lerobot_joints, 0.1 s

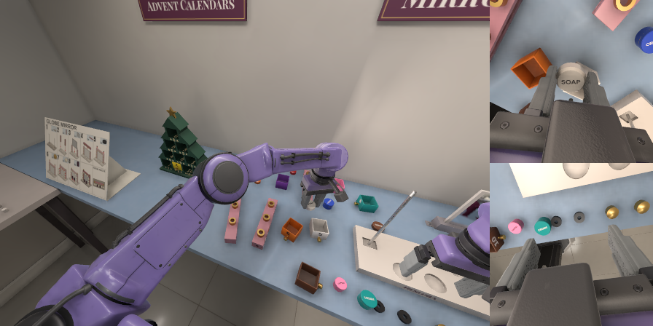R joints 132 71 56 119 69 109 -171, 428 -301 1019, 0 0 -100, 0 -100 0, 94. L joints 109 -11 48 46 -17 -92 101, 597 -31 960, -1 2 -100, 51 -86 -3, 38. Torso joints 741. Base. Camera 130 32 1469, 72 30 -62, 38 -93 0
{"right_j1.pos": 132.0, "right_j2.pos": 71.4, "right_j3.pos": 56.3, "right_j4.pos": 119.2, "right_j5.pos": 68.9, "right_j6.pos": 109.1, "right_j7.pos": -171.1, "right_grip.pos": 100, "left_j1.pos": 109.4, "left_j2.pos": -10.5, "left_j3.pos": 48.4, "left_j4.pos": 45.6, "left_j5.pos": -16.9, "left_j6.pos": -91.6, "left_j7.pos": 100.6, "left_grip.pos": 41, "t1.pos": 741.2, "forward.pos": 0.0, "left.pos": 0.0, "turn_left.pos": 0.0}

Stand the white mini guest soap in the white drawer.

{"right_j1.pos": 131.9, "right_j2.pos": 71.2, "right_j3.pos": 56.4, "right_j4.pos": 119.3, "right_j5.pos": 69.0, "right_j6.pos": 109.1, "right_j7.pos": -170.9, "right_grip.pos": 100, "left_j1.pos": 105.1, "left_j2.pos": -12.9, "left_j3.pos": 55.0, "left_j4.pos": 47.7, "left_j5.pos": -25.9, "left_j6.pos": -88.1, "left_j7.pos": 88.4, "left_grip.pos": 37, "t1.pos": 741.5, "forward.pos": -0.2, "left.pos": 0.0, "turn_left.pos": 0.0}
